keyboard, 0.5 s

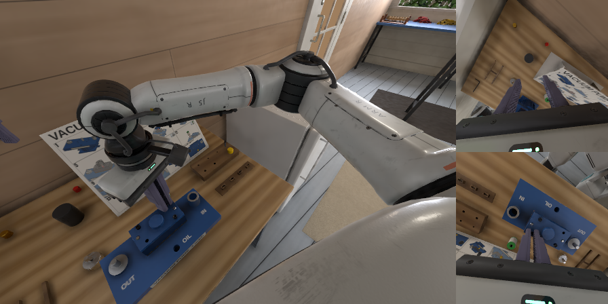R -155 376 191, 0 100 0, -39 0 -92, 7. L -454 224 226, 0 100 0, -1 0 100, 54. Base. Camera 1311, 0 72 70, 100 0 0

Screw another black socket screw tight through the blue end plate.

R> e58 x7
